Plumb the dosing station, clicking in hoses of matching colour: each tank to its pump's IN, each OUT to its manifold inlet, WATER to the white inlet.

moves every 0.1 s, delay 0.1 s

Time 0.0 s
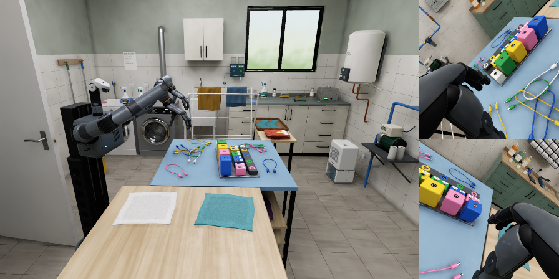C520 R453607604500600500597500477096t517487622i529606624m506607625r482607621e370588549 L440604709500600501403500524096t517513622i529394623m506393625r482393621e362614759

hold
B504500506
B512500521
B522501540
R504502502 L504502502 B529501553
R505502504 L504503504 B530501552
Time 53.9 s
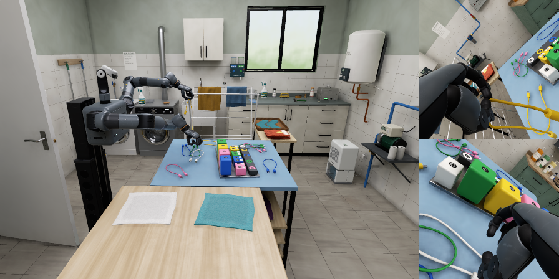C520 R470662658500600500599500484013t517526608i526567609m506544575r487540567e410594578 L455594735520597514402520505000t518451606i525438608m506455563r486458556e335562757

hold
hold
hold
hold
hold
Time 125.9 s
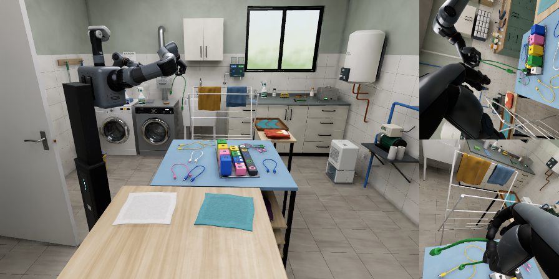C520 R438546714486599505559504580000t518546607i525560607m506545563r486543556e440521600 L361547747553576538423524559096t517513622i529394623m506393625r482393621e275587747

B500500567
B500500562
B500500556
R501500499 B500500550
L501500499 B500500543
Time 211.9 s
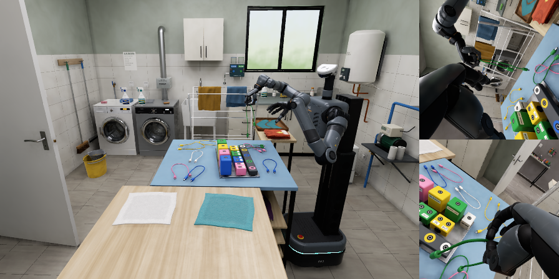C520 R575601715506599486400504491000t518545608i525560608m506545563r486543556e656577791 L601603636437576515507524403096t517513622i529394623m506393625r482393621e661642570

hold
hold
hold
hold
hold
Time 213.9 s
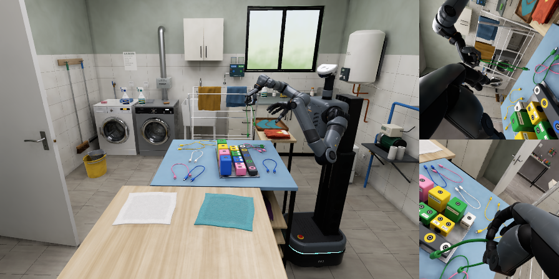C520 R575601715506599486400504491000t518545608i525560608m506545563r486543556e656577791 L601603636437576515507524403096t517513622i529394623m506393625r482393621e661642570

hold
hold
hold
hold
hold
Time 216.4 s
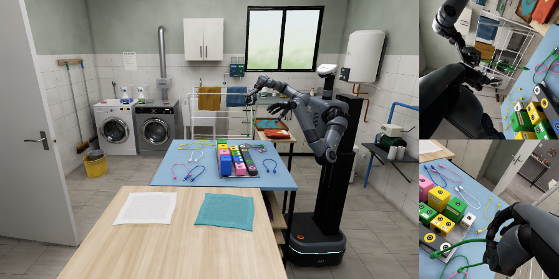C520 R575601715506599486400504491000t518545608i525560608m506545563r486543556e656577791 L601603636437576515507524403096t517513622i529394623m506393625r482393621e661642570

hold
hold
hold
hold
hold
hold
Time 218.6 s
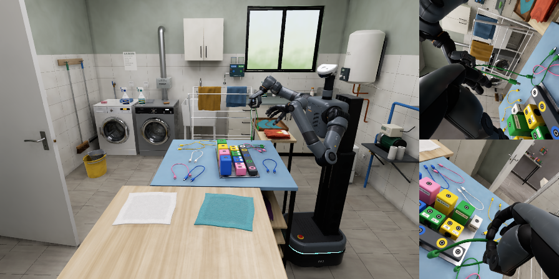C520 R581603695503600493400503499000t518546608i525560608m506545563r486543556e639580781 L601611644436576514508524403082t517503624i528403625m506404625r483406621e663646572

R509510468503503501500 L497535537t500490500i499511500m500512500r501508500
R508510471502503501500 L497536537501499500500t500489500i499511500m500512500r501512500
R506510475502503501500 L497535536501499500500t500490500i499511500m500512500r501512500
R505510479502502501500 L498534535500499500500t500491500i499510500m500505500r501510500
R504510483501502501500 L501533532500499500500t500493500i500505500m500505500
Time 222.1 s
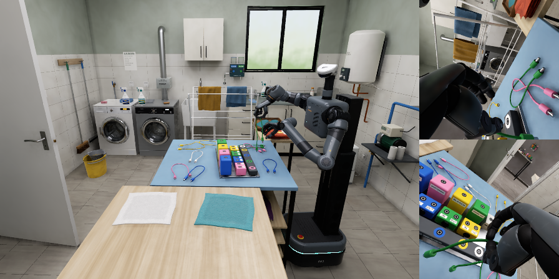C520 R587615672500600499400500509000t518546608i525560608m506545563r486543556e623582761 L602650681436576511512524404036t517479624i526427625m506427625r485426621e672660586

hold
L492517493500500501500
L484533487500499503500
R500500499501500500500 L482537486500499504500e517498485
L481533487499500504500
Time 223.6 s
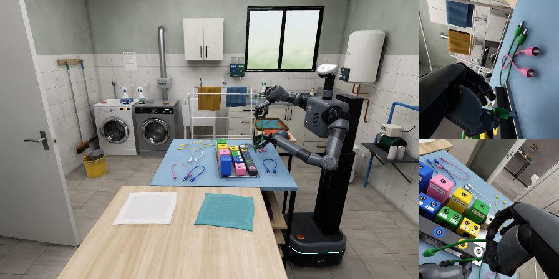C520 R587615672500600500400500508000t518546608i525560608m506545563r486543556e622582761 L586668674432572511510524403024t517472623i525432624m506431624r486432621e674659581

hold
hold
hold
hold
hold
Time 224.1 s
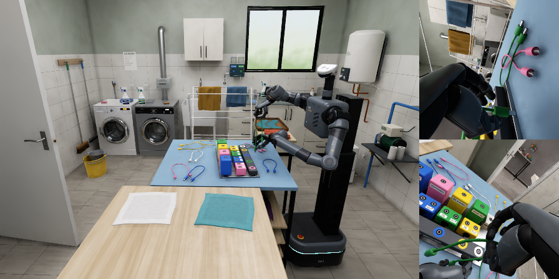C520 R587615672500600500400500509000t518546608i525560608m506545563r486543556e622582761 L585668674432572511510524403027t516475623i525431624m506431624r485431621e674659581

hold
hold
hold
hold
hold
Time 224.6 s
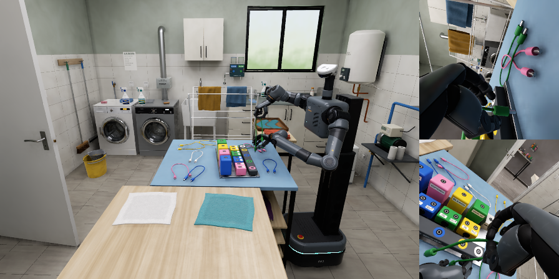C520 R587615672500600500400500509000t518546608i525560608m506545563r486543556e622582761 L585668674432572511510524403027t516475623i525431624m506431624r485431621e674659581

hold
hold
L499499498t500499500i500499500r500502500
L499498496t501495499i500502500r500505500
L499498496t500498500i500501500m500501500r500502500
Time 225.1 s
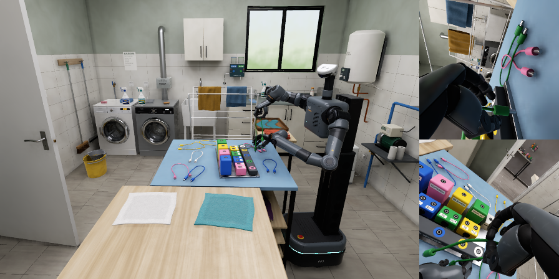C520 R587615672500600500400500509000t518546608i525560608m506545563r486543556e622582761 L585668673432572511510524403027t516475623i526431624m506431624r485431621e674659581

Lt500496500i500504500m500504500r500505500
Li500504500r500505500
Lm500504500
Lt500497500i500504500m500504500r500505500
Li500504500m500504500r500505500
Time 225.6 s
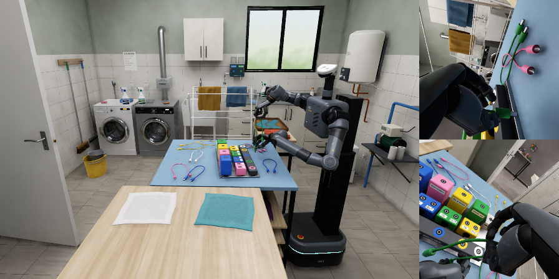C520 R587615672500600500400500509000t518546608i525560608m506545563r486543556e622582761 L585668672432572511510524403018t517470623i525436624m506435624r486438621e674658580

Lt500497500i500504500m500504500r500505500
Lt500497500i500504500m500504500r500505500
Lt500497500i500504500m500504500r500505500
Lt500497500i500504500m500504500r500505500
Lt500497500i500505500m500504500r500506500
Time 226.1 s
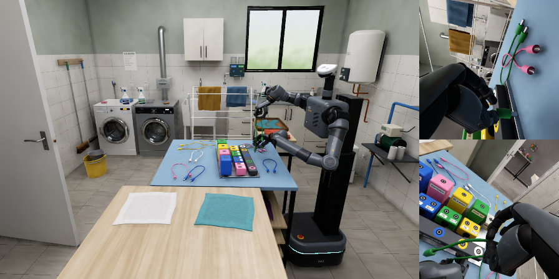C520 R587615672500600500400500509000t518546608i525560608m506545563r486543556e622582761 L585668672432572511510524403008t517466623i525441625m506441624r487446621e674658580

Lt500497500i500505500m500504500r500505500
Lt500496500i500505500m500504500
Lt500496500i500505500m500505500
Lt500496500i500505499m500505500
Lt500495500m500506500
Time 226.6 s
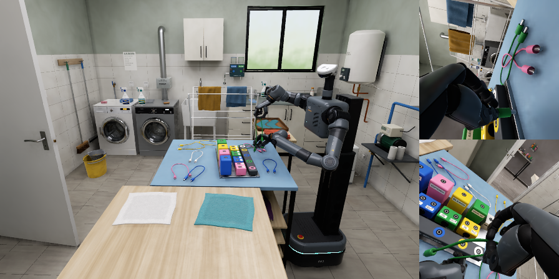C520 R587615672500600500400500508000t518546608i525560608m506545563r486543556e622582761 L585668672432572511510524403000t517462624i524448625m506446625r487452621e674658580

Lt500494500i500503499
Lt500493499
Lt500492499i500501500
Lt501488496i499506498m500506497
Lt502481493i499511496m500508496
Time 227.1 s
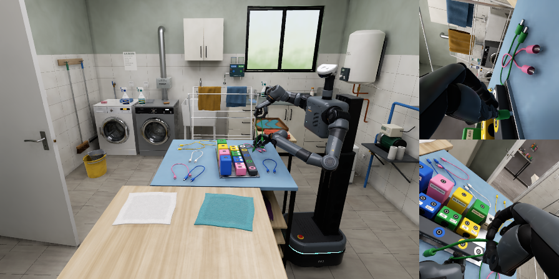C520 R587615672500600500400500508000t518546608i525560608m506545563r486543556e622582761 L585668672432572511510524403000t516460625i524449625m506450626r487452621e674658580

Lt503477490i499515494m500508495
Lm500507496
hold
hold
hold
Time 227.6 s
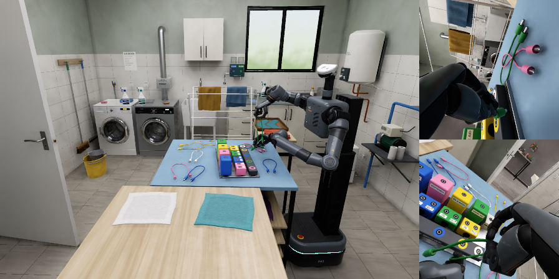C520 R587615672500600500400500508000t518545608i525560608m506545563r486543556e622582761 L585668672432573511510524403000t516457624i524450625m506452625r487452621e674658580

Lt503481492i499512495m500506497r500499500
Lt502493497i500502499m500497499r499493501
Lt501509499i501489500m500486500r499488500
Lt501517500i501486500m500481500r499485500
Lt501518500i502482501m500486500
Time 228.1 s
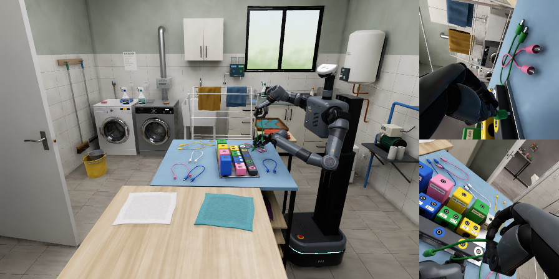C520 R587615672500600500400500509000t518546608i525560608m506545563r486543556e622582761 L585668672432573511510524403000t516457623i524448625m506450625r487448622e674658580

Lt500512501i501490500m500492500r499491500
Lt500504500
hold
hold
hold
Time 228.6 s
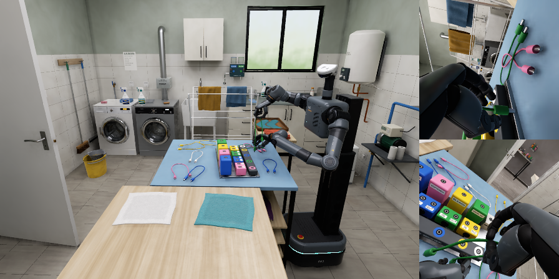C520 R587615672500600500400500509000t518546608i525560608m506545563r486543556e622582761 L585668672432572511510524403026t517474623i525432625m506432625r486432621e674658580

L499500499
L495500496
L493500495e496495496
L496500497e497496497
L499500499
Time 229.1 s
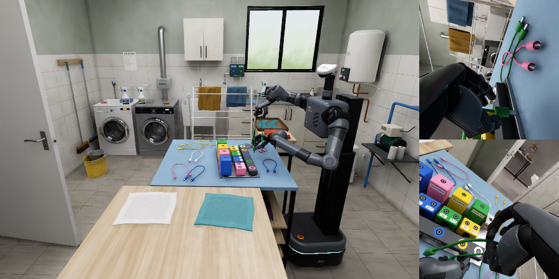C520 R587615672500600500400500509000t518546608i525560608m506545563r486543556e622581761 L583668671432573511510524403026t517474623i525432625m506432625r486432621e673657580

hold
L500500500t500496500i500505500m500505500r500505500
Lt500495500i499506500r501506500
Li499506500m500506500r501506500
Lt500496501i499506500m500506500r501506500
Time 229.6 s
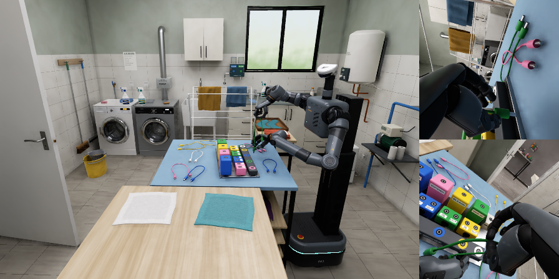C520 R587615672500600500400500509000t518546608i525560608m506545563r486543556e622581761 L583668671432573511510524403019t517472623i525435625m506436625r486436621e673657579

Lt500497501i499506500m500506500r501506500
Lt500496500i499506500m500506500r501506500
Lt500493499i499507499m500506499r501506499
Lt500493499i499507499m500506499r501506499
Li499506500m500506500r501506500
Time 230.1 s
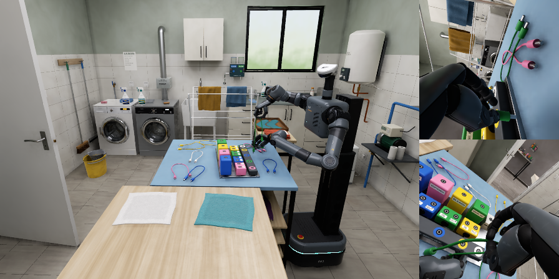C520 R587615672500600500400500508000t518546608i525560608m506545563r486543556e622581761 L583668671432573511510524403005t517466624i524444625m506444625r487445621e673657579

Lt500496500i500505500r500505500
Lt500496500i500504499m500505500r500504500
Lt500495500
Lt500494499
Lt501492499
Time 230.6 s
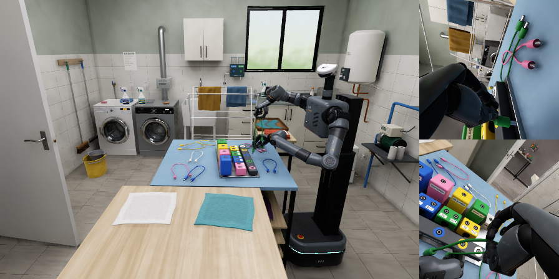C520 R587615672500600500400500508000t518546608i525560608m506545563r486543556e622581761 L583668671432573511510524403000t516462624i524451624m506451625r487452621e673657579

Lt501492498i500503499m500502499
Lt502486495i499507497m500504498
Lt503479492i499511496m500506497
Lt503477490i499512494m500507496
Lt504477491i499512495
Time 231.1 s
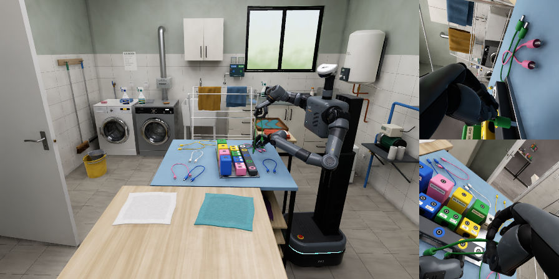C520 R587615672500600500400500508000t518546608i525560608m506545563r486543556e622581761 L583668671432573511510524403000t516460624i524452624m506452625r487452621e673657579

hold
hold
hold
hold
hold
hold
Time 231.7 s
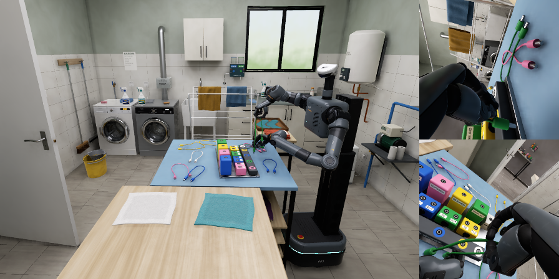C520 R587615672500600500400500509000t518546608i525560608m506545563r486543556e622581761 L583668671432573511510524403000t515459624i524451624m506452625r487452621e673657579

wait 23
Lt504480492i499511495m500506497r500499500
Lt503490496i500503499m500498499r499493501
Lt502506499i501489501m500487501r499488500
Lt501516500i501487499m500484500r499486500
Li502484499r499485500
Li501488500m500490500r499490500
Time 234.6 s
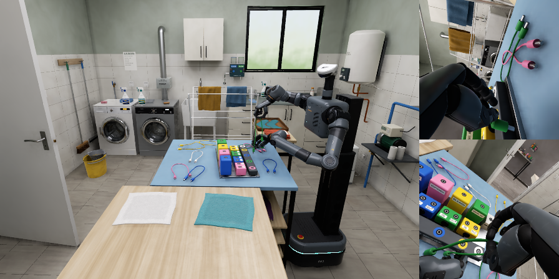C520 R587615672500600500400500509000t518546608i525560608m506545563r486543556e622581761 L583668671432573511510524403010t517467623i525442624m506439625r486440621e673657579

Lm500495500
hold
hold
hold
L499499499
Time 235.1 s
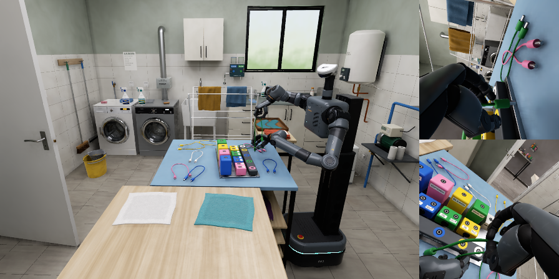C520 R587615672500600500400500509000t518546608i525560608m506545563r486543556e622581761 L583668671432573511510524403025t517474624i525432625m506432625r486432621e673657579

L496496494
L494495491
L496497494
hold
hold
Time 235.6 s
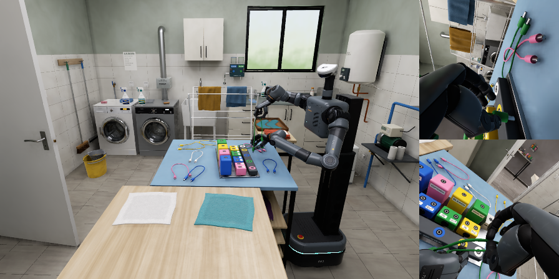C520 R587615672500600500400500508000t518546608i525560608m506545563r486543556e622581761 L581667668432573511510524403026t517474624i525432625m506432625r486432621e673656578

Lt500495500i500504500m500505500r500504500
Lt500494500i500505500m500506500r500505500
Li499506500m500506500r500505500
Lt500495500i499506500m500506500r500505500
Lt500496500i499506500m500506500r500505500
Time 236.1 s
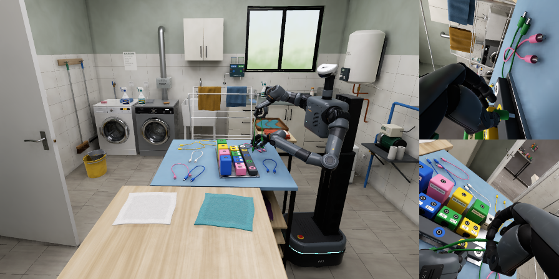C520 R587615672500600500400500509000t518546608i525560608m506545563r486543556e622581761 L581667668432573511510524403014t517469624i525438625m506438625r486437621e673656578

Lt500496500i499506500m500506500r500505500
Lt500495500i499506500m500506500r500505500
Lt500495500i499506500m500506500r500505500
Lt500495500i499507499m500506499r500505500
Lt500495500i499507499m500506499r500505500
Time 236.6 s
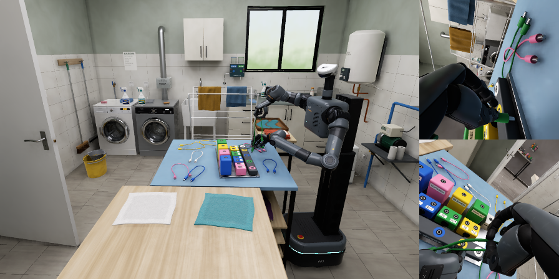C520 R587615672500600500400500508000t518546608i525560608m506545563r486543556e622581761 L581667668432573511510524403000t517462624i524447625m506447625r487445621e673656578

Lt500495500r500505500
Lt500494500r500506500
Lt501494499i500502499
Lt501490496i500506498m500504498
Lt502483493i499510496m500506497
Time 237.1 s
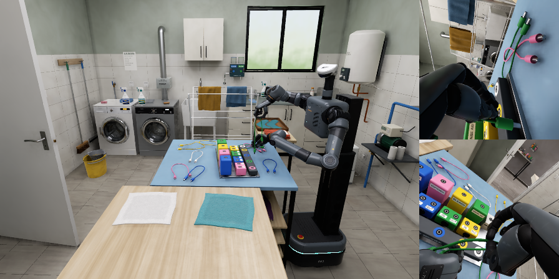C520 R587615672500600500400500508000t518546608i525560608m506545563r486543556e622581761 L581667668432573511510524403000t516460625i524449625m506451625r487452621e673656578

Lt503477490i499514494m500508496
Lt503478491i499514494
hold
hold
hold
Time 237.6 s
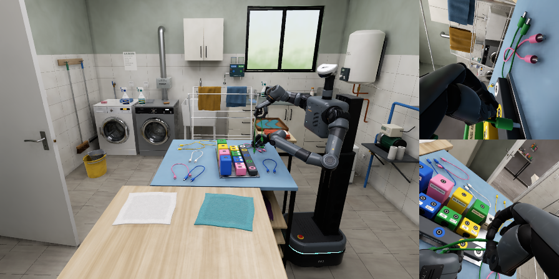C520 R587615672500600500400500508000t518546608i525560608m506545563r486543556e622581761 L581667668432573511510524403000t516458624i524450625m506451625r487453621e673656578

hold
hold
hold
hold
hold
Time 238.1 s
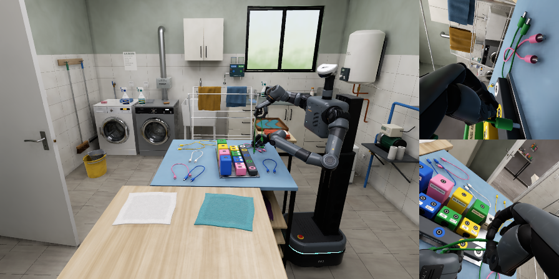C520 R587615672500600500400500508000t518546608i525560608m506545563r486543556e622581761 L581667668432573511510524403000t516458624i524450625m506451625r487453621e673656578

hold
hold
hold
hold
hold
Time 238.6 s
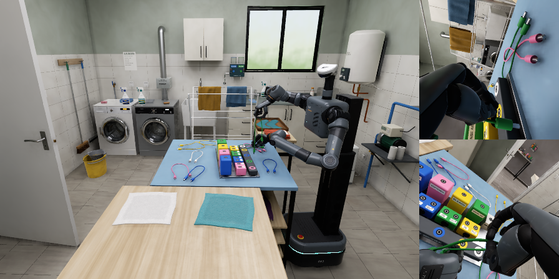C520 R587615672500600500400500508000t518546608i525560608m506545563r486543556e622581761 L581667668432573511510524403000t516458624i524450625m506451625r487453621e673656578

hold
hold
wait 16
Lt503483493i499510496m500504497r500498500
Lt502498498i500497500m500493500r499490501
Lt501516500i502483501m500482500r498480501
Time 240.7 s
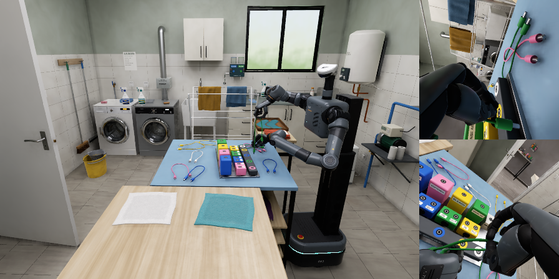C520 R587615672500600500400500508000t518546608i525560608m506545563r486543556e622581761 L581667668432573511510524403000t516458624i524450625m506451625r487453621e673656578

Lt501522500i502483499m500479501r498479500
Li502482500m500482500
Li501490499r499491499
hold
Li500498500
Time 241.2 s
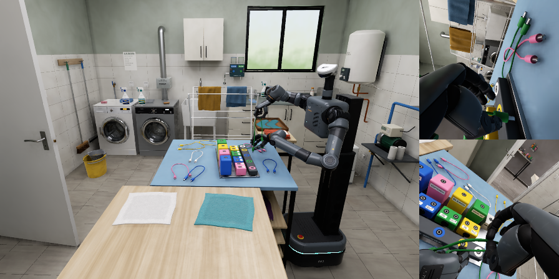C520 R587615672500600500400500509000t518546608i525560608m506545563r486543556e622581761 L581667668432573511510524403033t517478623i526429625m506428625r485429621e673656578

hold
hold
L505498500
L512496500
L518494500
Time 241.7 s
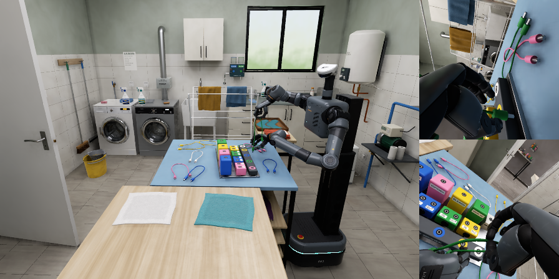C520 R587615672500600500400500509000t518546608i525560608m506545563r486543556e622581761 L582666668432573511510524403036t517480623i526427625m506427625r485426621e673656578

L520494500
L519493501
L516490501e506499496
L513487501e502498496
L510485500
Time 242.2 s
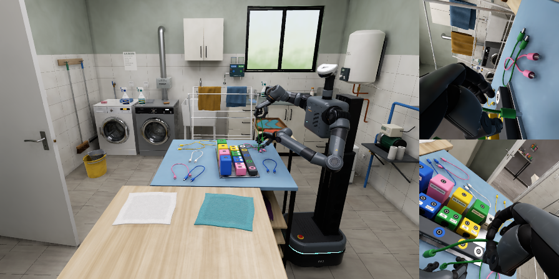C520 R587615672500600500400500508000t518546608i525560608m506545563r486543556e622581761 L592662669432572511510524404036t517480623i526427625m506427625r485426621e679656576

L509483500
L510482501
L510482501
L509482501
L507486500
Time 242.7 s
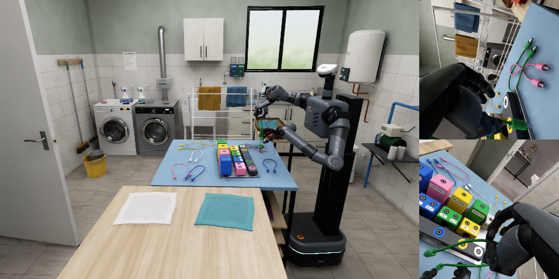C520 R587615672500600500400500509000t518546608i525560608m506545563r486543556e622581761 L597653669432572511511524404036t517480623i526427625m506427625r485426621e678656575

hold
L501499500
hold
hold
hold
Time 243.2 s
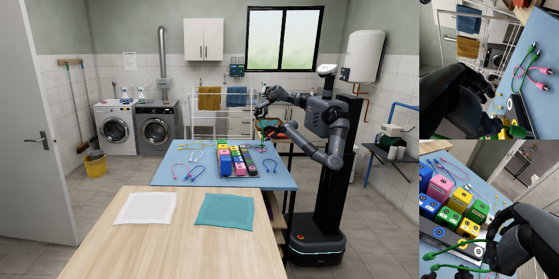C520 R587615672500600500400500509000t518546608i525560608m506545563r486543556e622581761 L599650669432572510511524404036t517480623i526427625m506427625r485426621e677656576

hold
hold
hold
hold
hold
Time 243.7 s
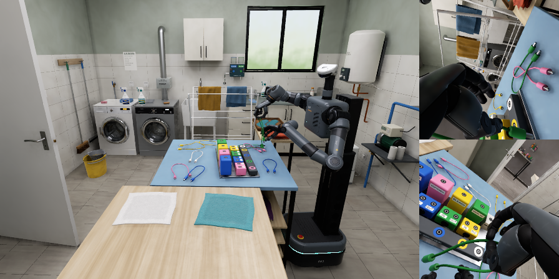C520 R587615672500600500400500509000t518546608i525560608m506545563r486543556e622581761 L599650669432572511511524404036t517480623i526427625m506427625r485426621e677656576

hold
hold
hold
hold
hold
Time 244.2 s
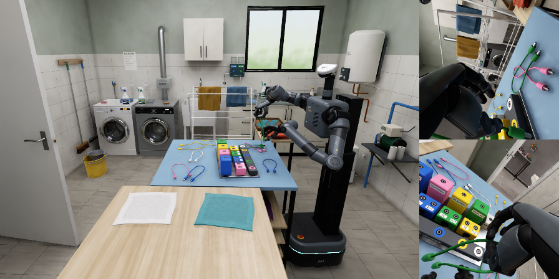C520 R587615672500600500400500509000t518546608i525560608m506545563r486543556e622581761 L599650669432572511511524404036t517480623i526427625m506427625r485426621e677656576

hold
hold
hold
hold
hold
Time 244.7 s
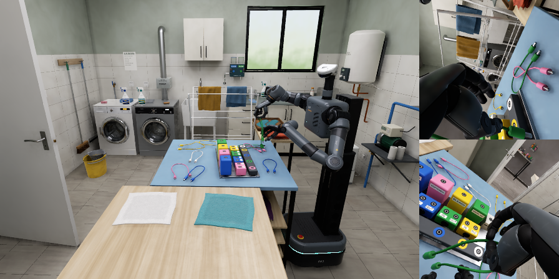C520 R587615672500600500400500509000t518546608i525560608m506545563r486543556e622581761 L599650669432572511511524404036t517480623i526427625m506427625r485426621e677656576

hold
hold
hold
hold
hold
